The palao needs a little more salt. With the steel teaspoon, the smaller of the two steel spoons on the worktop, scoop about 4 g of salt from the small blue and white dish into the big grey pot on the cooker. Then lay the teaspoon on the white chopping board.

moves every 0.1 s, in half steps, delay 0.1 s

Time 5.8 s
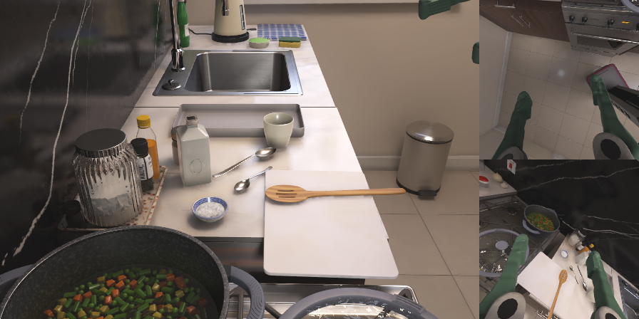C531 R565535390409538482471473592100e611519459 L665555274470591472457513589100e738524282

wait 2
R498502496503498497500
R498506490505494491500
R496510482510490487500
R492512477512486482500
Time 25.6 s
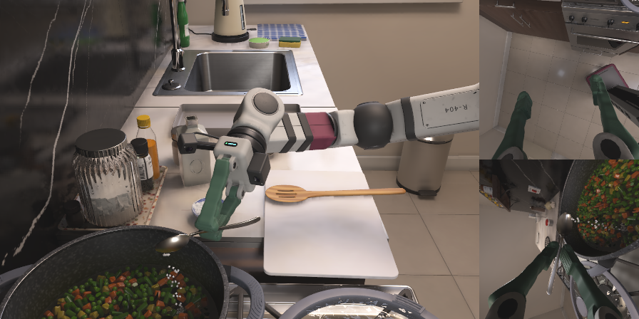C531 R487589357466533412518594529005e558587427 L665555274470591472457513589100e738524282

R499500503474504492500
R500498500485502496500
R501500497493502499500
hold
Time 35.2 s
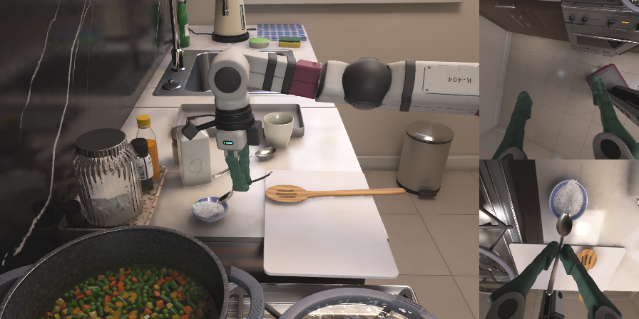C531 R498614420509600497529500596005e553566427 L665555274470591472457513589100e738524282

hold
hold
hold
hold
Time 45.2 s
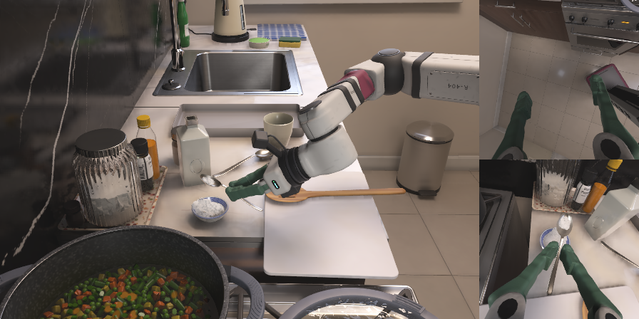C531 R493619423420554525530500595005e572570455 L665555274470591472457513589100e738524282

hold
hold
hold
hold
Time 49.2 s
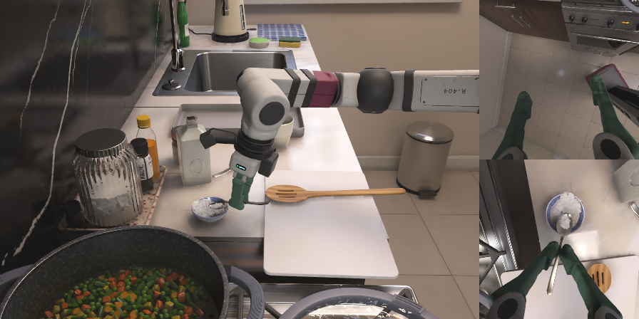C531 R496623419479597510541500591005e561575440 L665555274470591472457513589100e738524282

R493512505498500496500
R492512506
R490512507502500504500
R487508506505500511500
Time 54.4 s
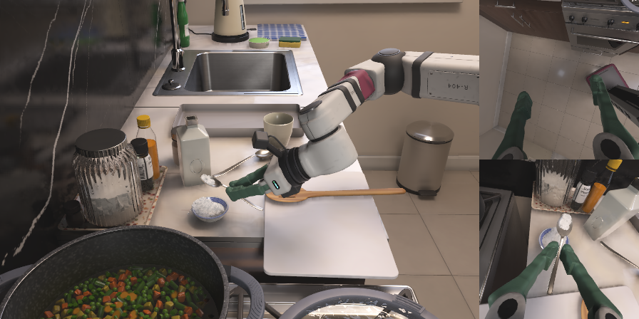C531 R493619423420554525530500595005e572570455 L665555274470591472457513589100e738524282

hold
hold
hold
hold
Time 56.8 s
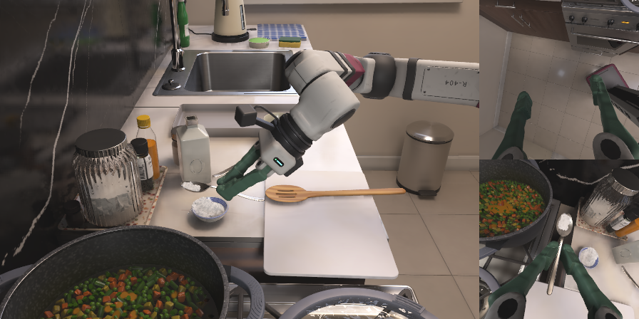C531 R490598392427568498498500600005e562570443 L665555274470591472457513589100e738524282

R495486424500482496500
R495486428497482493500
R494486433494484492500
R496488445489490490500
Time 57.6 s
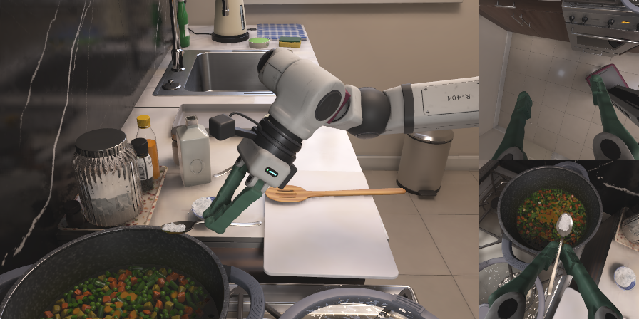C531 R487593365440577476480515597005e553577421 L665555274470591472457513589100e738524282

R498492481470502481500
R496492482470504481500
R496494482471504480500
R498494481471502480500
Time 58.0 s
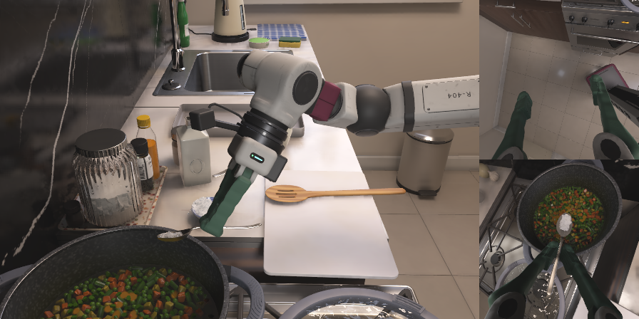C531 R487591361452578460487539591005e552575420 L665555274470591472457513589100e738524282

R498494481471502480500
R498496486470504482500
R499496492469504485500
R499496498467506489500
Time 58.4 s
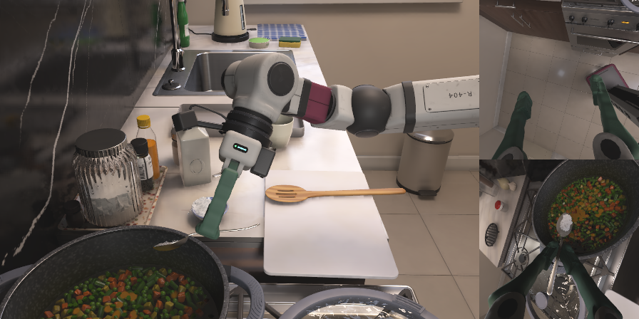C531 R486590357463574444496559580005e551575418 L665555274470591472457513589100e738524282

R500498500467506490500
R501498502467506490500
R500498500467506490500
R500500500467506490500
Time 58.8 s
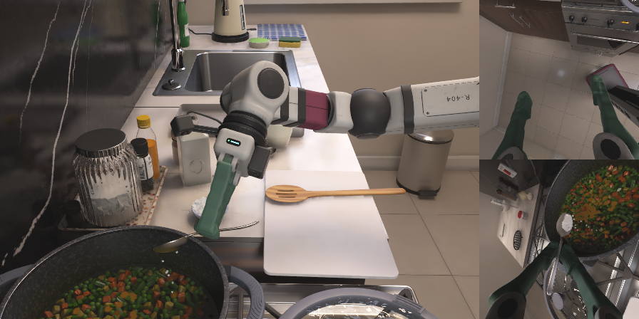C531 R486590357466560428505578563005e553579422 L665555274470591472457513589100e738524282

R500500500465506489500
R498498501465506489500
R498498501467506490500
R500500500467506490500
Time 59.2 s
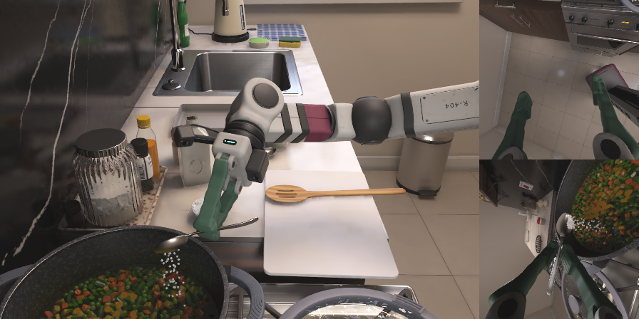C531 R486589357466543416514590540005e556584426 L665555274470591472457513589100e738524282

R500500500467506490500
R499500503470506491500
R500500500474506492500
R500498500485504496500
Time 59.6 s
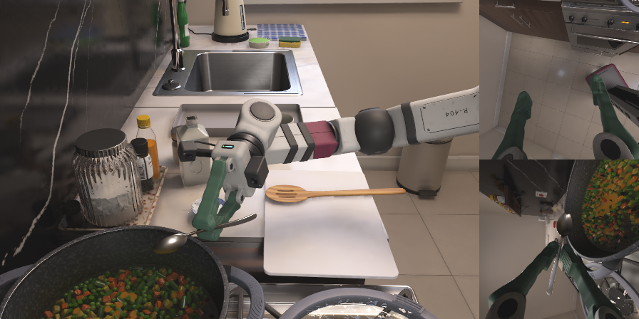C531 R486589357465524410522596517005e559590427 L665555274470591472457513589100e738524282

R502500499493500499500
R502500499
hold
hold
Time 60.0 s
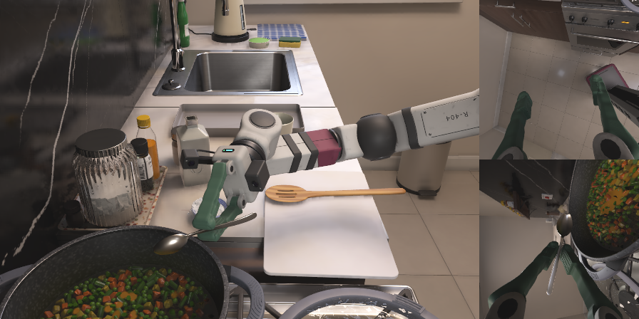C531 R486589357464518408525597509005e561592427 L665555274470591472457513589100e738524282

hold
hold
hold
hold
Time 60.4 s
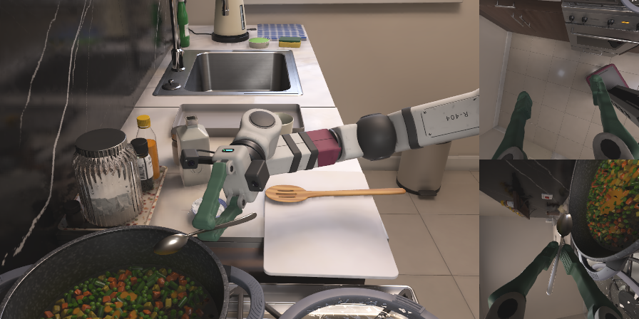C531 R486589357464518408525597509005e561592427 L665555274470591472457513589100e738524282

hold
hold
hold
hold
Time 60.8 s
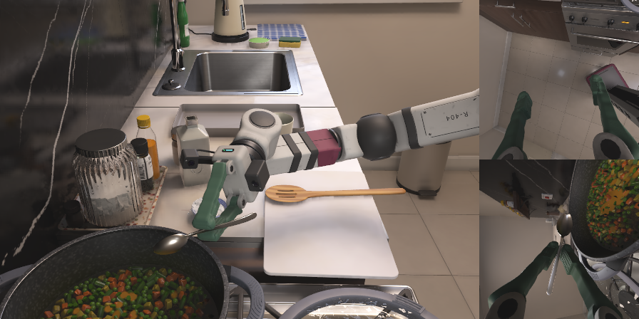C531 R486589357464518408525597509005e561592427 L665555274470591472457513589100e738524282

hold
hold
hold
hold
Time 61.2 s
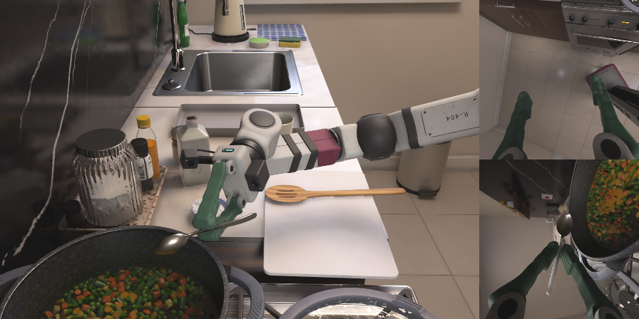C531 R486589357464518408525597509005e561592427 L665555274470591472457513589100e738524282

hold
hold
hold
hold
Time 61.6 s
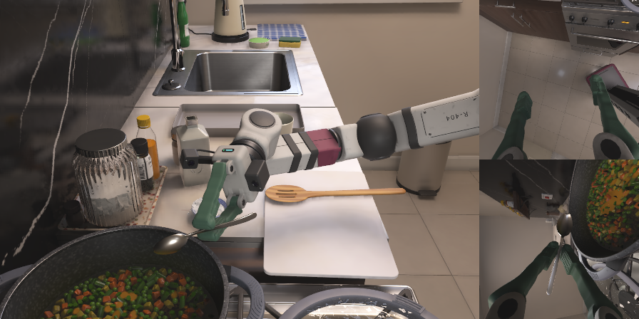C531 R486589357464518408525597509005e561592427 L665555274470591472457513589100e738524282

hold
hold
hold
hold
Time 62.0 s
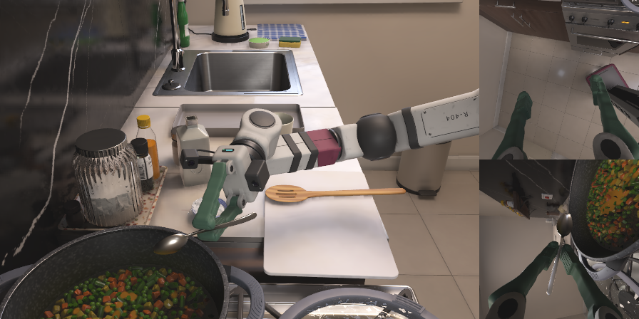C531 R486589357464518408525597509005e561592427 L665555274470591472457513589100e738524282

hold
hold
hold
hold
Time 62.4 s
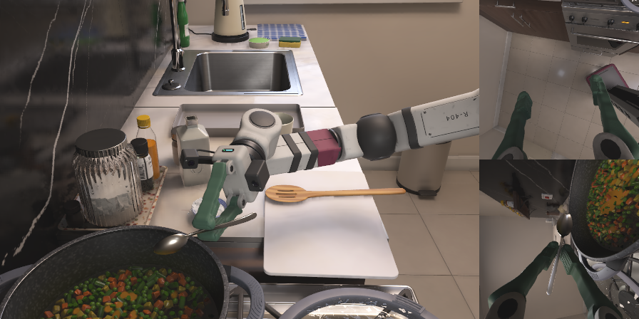C531 R486589357464518408525597509005e561592427 L665555274470591472457513589100e738524282

hold
hold
hold
hold
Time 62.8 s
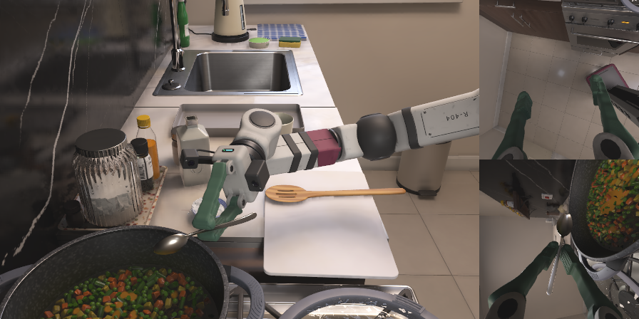C531 R486589357464518408525597509005e561592427 L665555274470591472457513589100e738524282

hold
hold
hold
hold
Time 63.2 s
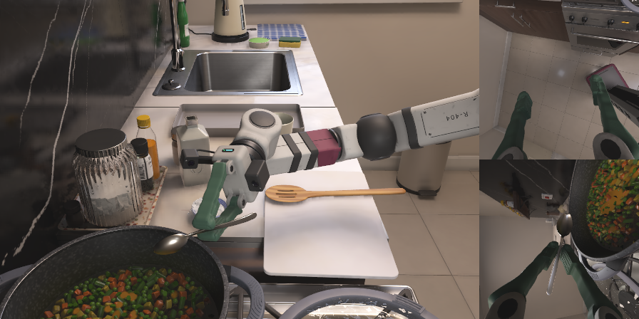C531 R486589357464518408525597509005e561592427 L665555274470591472457513589100e738524282

hold
hold
hold
hold
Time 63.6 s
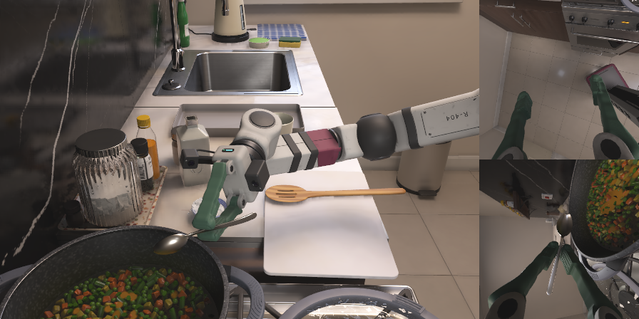C531 R486589357464518408525597509005e561592427 L665555274470591472457513589100e738524282

hold
hold
hold
hold
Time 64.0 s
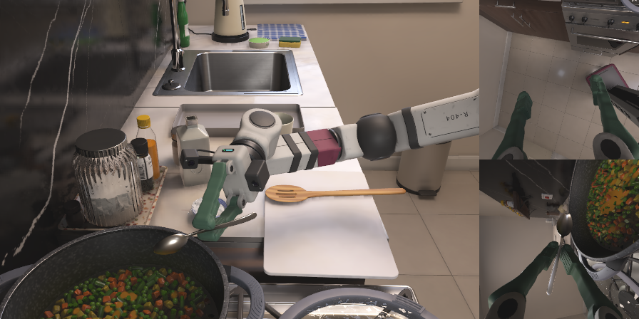C531 R486589357464518408525597509005e561592427 L665555274470591472457513589100e738524282

hold
hold
hold
hold
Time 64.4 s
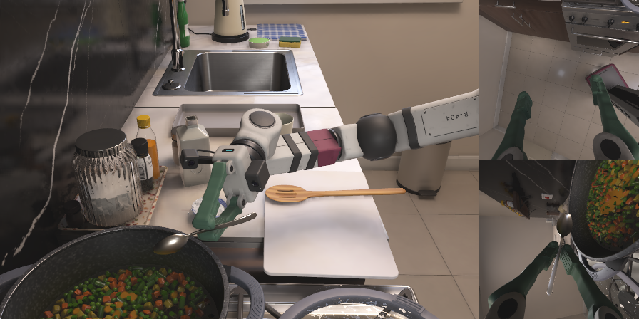C531 R486589357464518408525597509005e561592427 L665555274470591472457513589100e738524282

hold
hold
hold
hold
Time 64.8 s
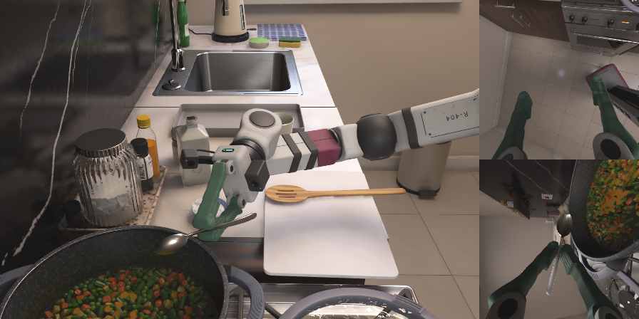C531 R486589357464518408525597509005e561592427 L665555274470591472457513589100e738524282

hold
hold
hold
hold
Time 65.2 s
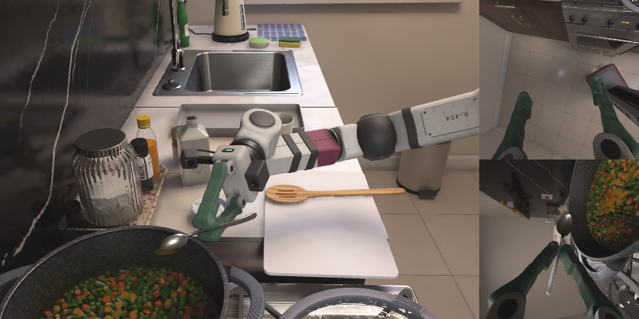C531 R486589357464518408525597509005e561592427 L665555274470591472457513589100e738524282

hold
hold
hold
hold
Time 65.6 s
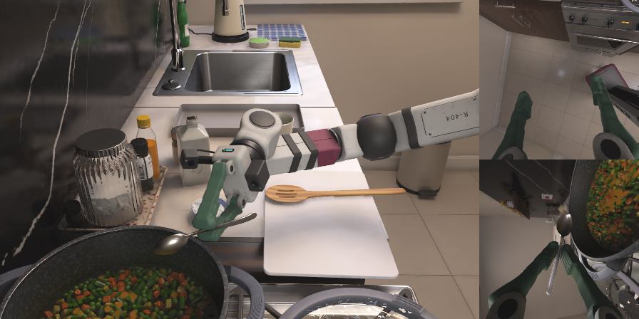C531 R486589357464518408525597509005e561592427 L665555274470591472457513589100e738524282

hold
hold
hold
hold
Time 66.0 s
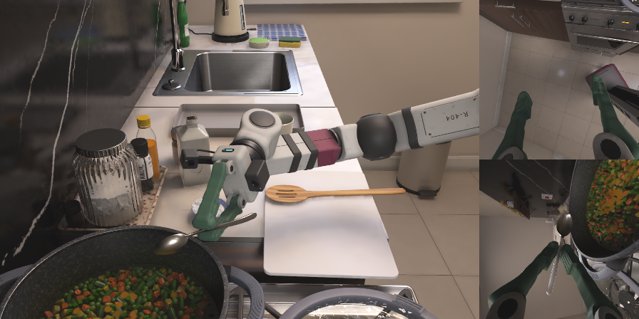C531 R486589357464518408525597509005e561592427 L665555274470591472457513589100e738524282

hold
hold
hold
hold
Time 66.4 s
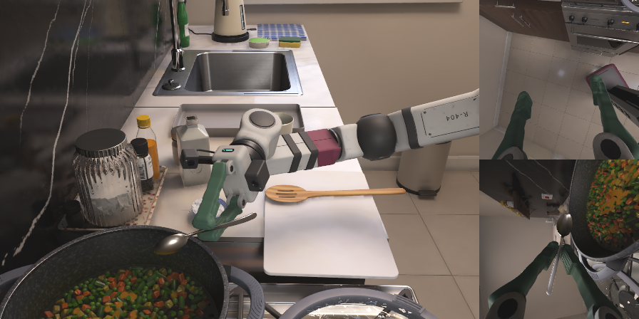C531 R486589357464518408525597509005e561592427 L665555274470591472457513589100e738524282

hold
hold
hold
hold
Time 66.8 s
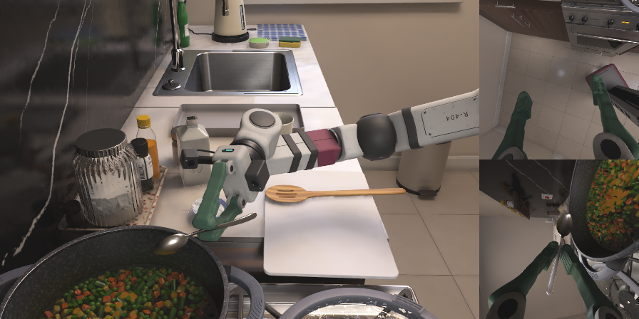C531 R486589357464518408525597509005e561592427 L665555274470591472457513589100e738524282

hold
hold
hold
hold
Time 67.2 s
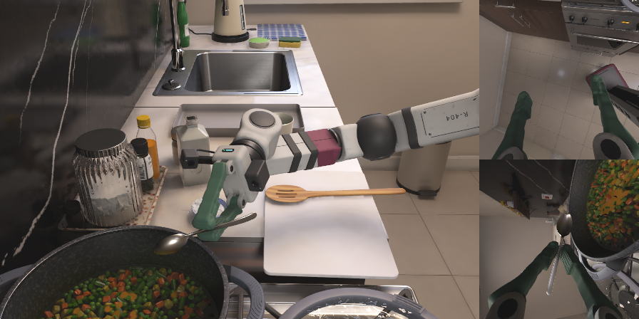C531 R486589357464518408525597509005e561592427 L665555274470591472457513589100e738524282

hold
hold
hold
hold
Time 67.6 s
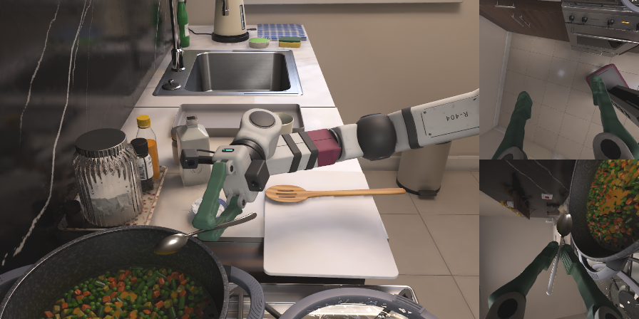C531 R486589357464518408525597509005e561592427 L665555274470591472457513589100e738524282

hold
hold
hold
hold
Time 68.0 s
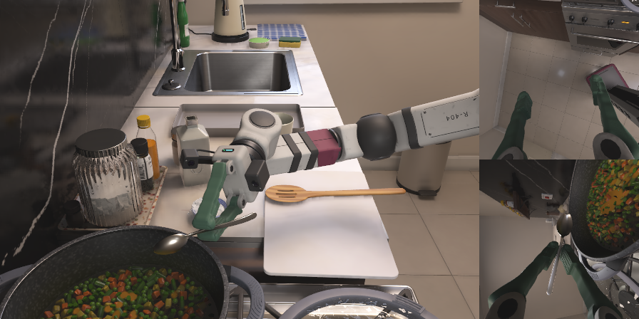C531 R486589357464518408525597509005e561592427 L665555274470591472457513589100e738524282

hold
hold
hold
hold
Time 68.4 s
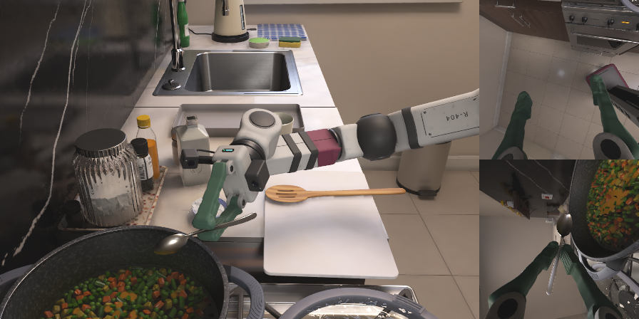C531 R486589357464518408525597509005e561592427 L665555274470591472457513589100e738524282

hold
hold
R501500502504502500500
R504502505509502500500
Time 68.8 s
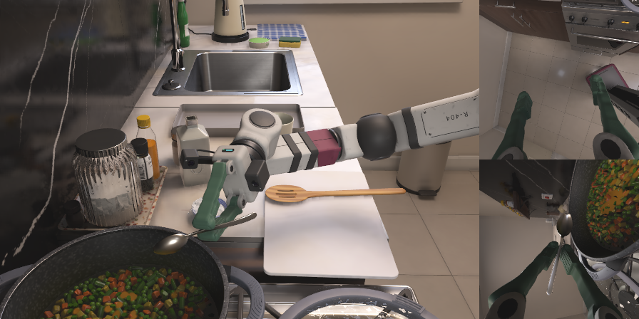C531 R486589357464518408525597509005e561592427 L665555274470591472457513589100e738524282

R514504511519502503500
R521504517528502505500
R522504521533502505500
R524506520535502504500
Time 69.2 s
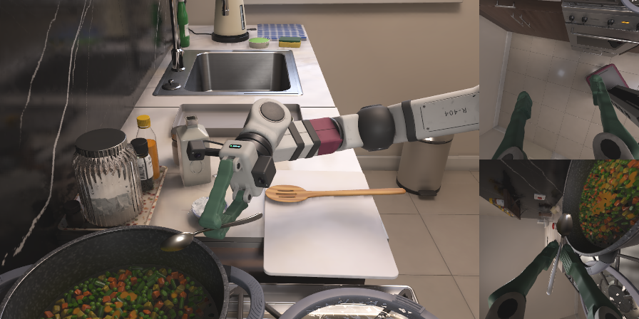C531 R488590359461530413523595522005e561589433 L665555274470591472457513589100e738524282

R523506518535502504500
R521506519537502504500
R522506521537502504500
R522506521535502504500
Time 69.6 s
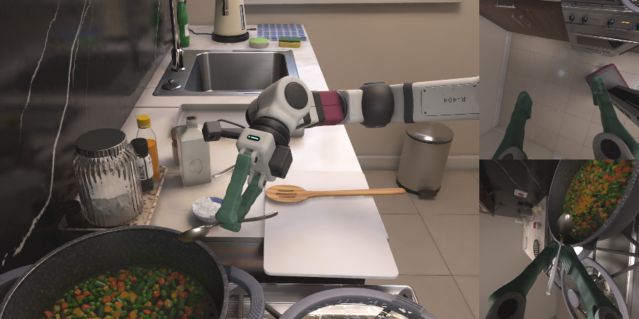C531 R493591363458550424520586546005e562580440 L665555274470591472457513589100e738524282

R522504521535502504500
R522504521535502504500
R522504521535502504500
R522504521536502502500
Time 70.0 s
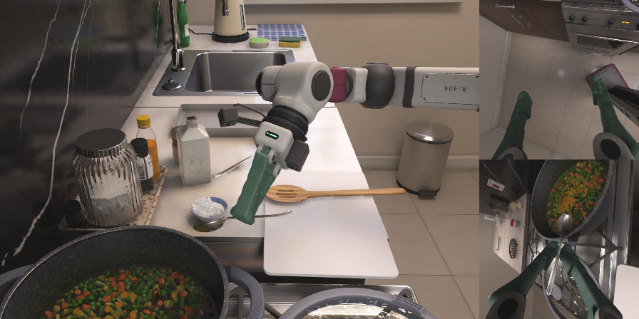C531 R498593368455567441519572567005e562572443 L665555274470591472457513589100e738524282

R520504522537504504500
R520504522535504504500
R523504523535502504500
R526508524535502504500
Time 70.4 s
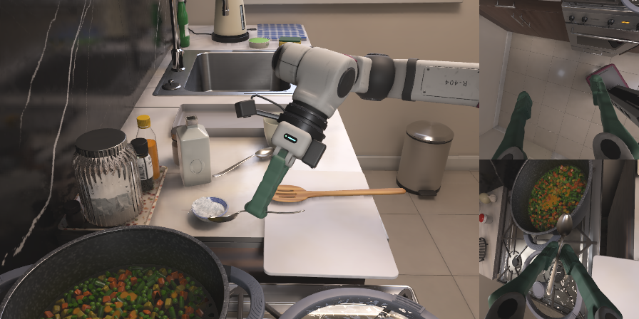C531 R503594373451578462519552583005e561568442 L665555274470591472457513589100e738524282

R536524532532504503500
R547542543532504503500
R557558551530502504500
R564566555529502502500
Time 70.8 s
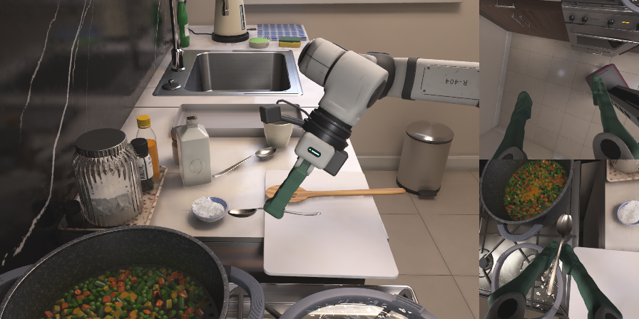C531 R511599380447583484519530593005e561568442 L665555274470591472457513589100e738524282

R568568555529502501500
R565568554527502501500
R559568550525502502500
R551564541522504501500
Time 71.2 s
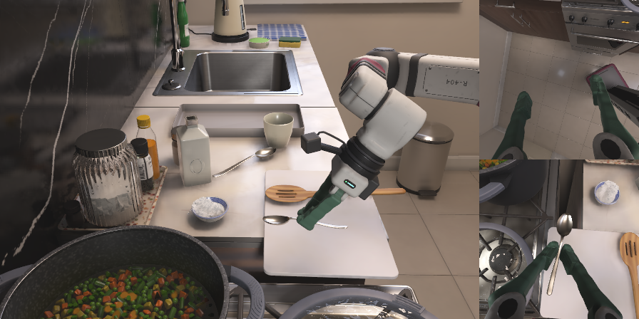C531 R525614392444583502520511597005e566568449 L665555274470591472457513589100e738524282

R531556526514504498500
R513548510
R503536503502500499500
R500526500
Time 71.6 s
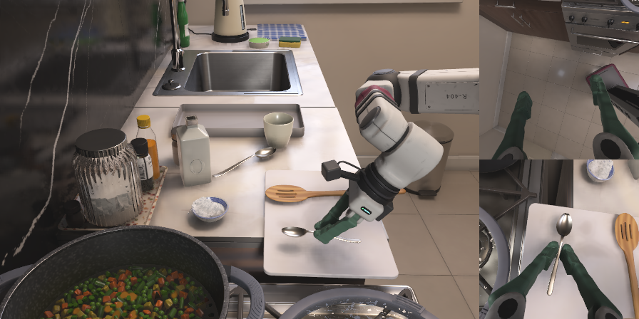C531 R532627398444582512522500598005e570581450 L665555274470591472457513589100e738524282

R502514499
R502506499
hold
hold
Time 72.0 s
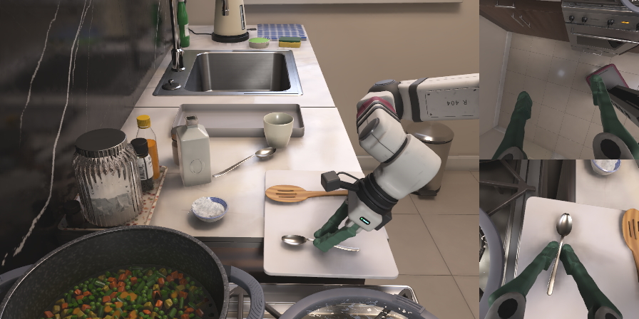C531 R533630398444582513522500598005e572585450 L665555274470591472457513589100e738524282

hold
hold
hold
R500500500500500500518
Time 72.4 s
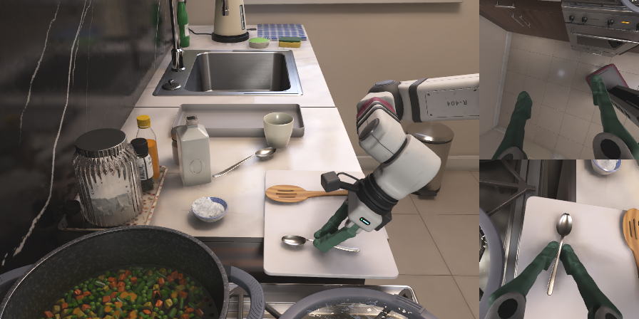C531 R533631398444582513522500598005e572585450 L665555274470591472457513589100e738524282

hold
hold
hold
hold
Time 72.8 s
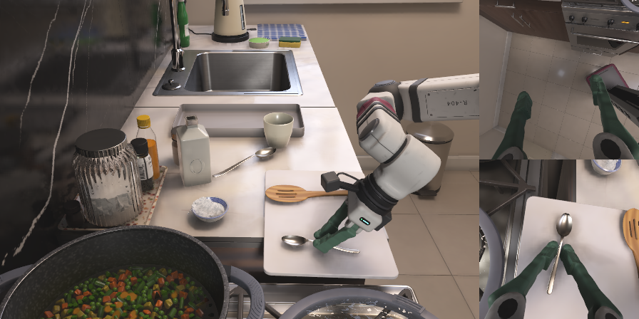C531 R533631398444582513522500598010e572585450 L665555274470591472457513589100e738524282

hold
R500498500
R500494500
R500486500500500500506
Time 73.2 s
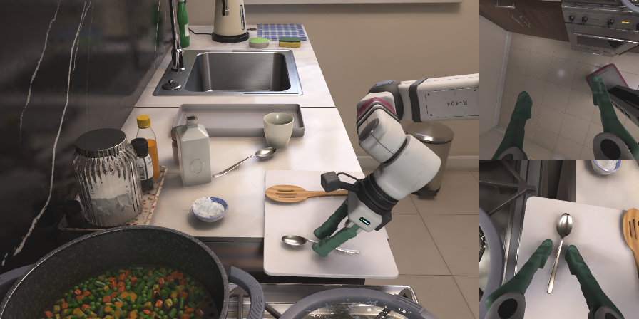C531 R533630398444582513522500598024e572585450 L665555274470591472457513589100e738524282

R502470499
R502454499500500500523
R508442499
R514436498500500500540
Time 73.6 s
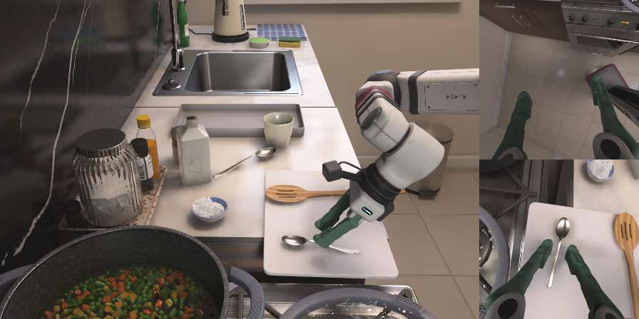C531 R533624398444582512522500598024e569578450 L665555274470591472457513589100e738524282

R518434496500500500535
R518438496500500500532
R512456497
R506478499
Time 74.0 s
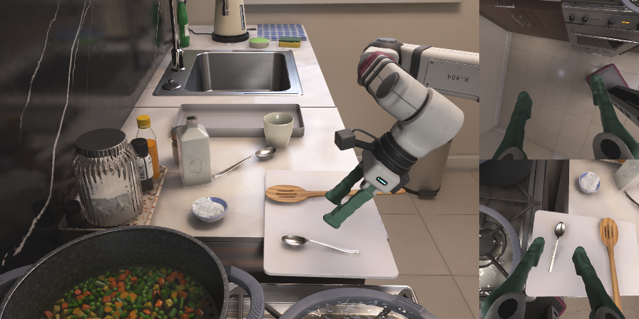C531 R537610397444582512521500598055e566562450 L665555274470591472457513589100e738524282

R503492501
R500498500
hold
hold
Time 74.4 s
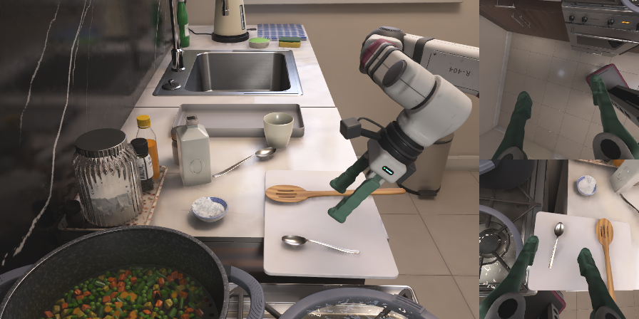C531 R538607397444582512521500598070e566559449 L665555274470591472457513589100e738524282

hold
hold
hold
hold
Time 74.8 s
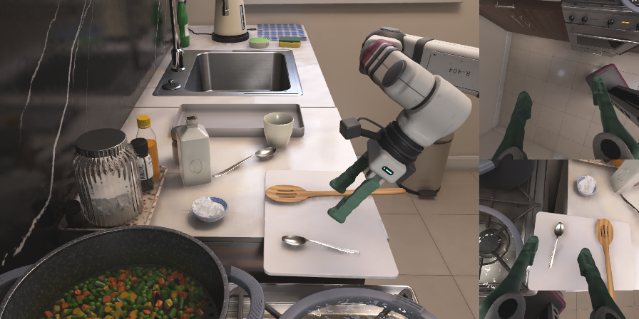C531 R538607397444582512521500598070e566559449 L665555274470591472457513589100e738524282

hold
hold
hold
hold
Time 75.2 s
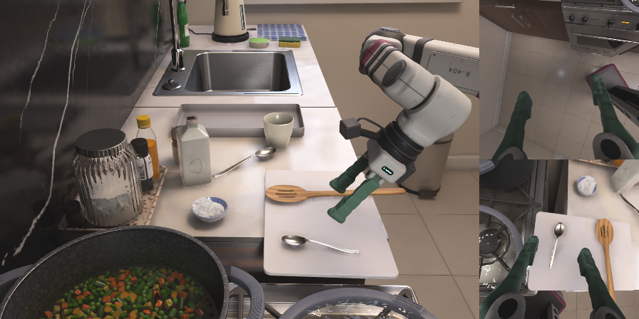C531 R537607397444582512521500598070e566559449 L665555274470591472457513589100e738524282

hold
hold
hold
hold
